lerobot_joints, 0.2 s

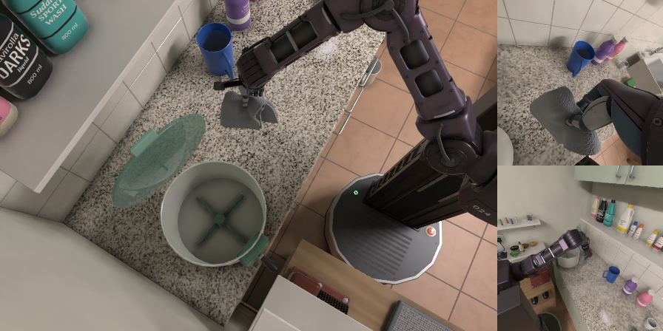R joints 28 136 -75 99 108 -58 114, 114 -618 271, 29 13 -95, -76 -58 -31, 5, tips 19 22 105, 18 42 105, 3 38 105, -10 38 102, -24 40 92. Torso joints 787. Camera 462 -353 1111, -22 -19 -96, -50 86 -6
{"j1.pos": 28.2, "j2.pos": 135.8, "j3.pos": -74.6, "j4.pos": 98.7, "j5.pos": 108.4, "j6.pos": -57.7, "j7.pos": 113.5, "grip.pos": 7, "thumb_x.pos": 19.2, "thumb_y.pos": 22.1, "thumb_z.pos": 105.4, "index_x.pos": 17.7, "index_y.pos": 41.8, "index_z.pos": 105.4, "middle_x.pos": 3.0, "middle_y.pos": 38.4, "middle_z.pos": 104.9, "ring_x.pos": -10.3, "ring_y.pos": 38.4, "ring_z.pos": 101.9, "little_x.pos": -23.6, "little_y.pos": 39.6, "little_z.pos": 92.0, "t1.pos": 787.5}

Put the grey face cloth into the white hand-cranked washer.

{"j1.pos": 28.5, "j2.pos": 136.1, "j3.pos": -72.2, "j4.pos": 98.3, "j5.pos": 109.7, "j6.pos": -59.0, "j7.pos": 112.2, "grip.pos": 0, "thumb_x.pos": 18.8, "thumb_y.pos": 67.1, "thumb_z.pos": 81.3, "index_x.pos": 14.7, "index_y.pos": 18.3, "index_z.pos": 92.5, "middle_x.pos": 5.1, "middle_y.pos": 28.0, "middle_z.pos": 98.8, "ring_x.pos": -10.6, "ring_y.pos": 38.5, "ring_z.pos": 101.8, "little_x.pos": -23.5, "little_y.pos": 40.0, "little_z.pos": 92.0, "t1.pos": 787.5}
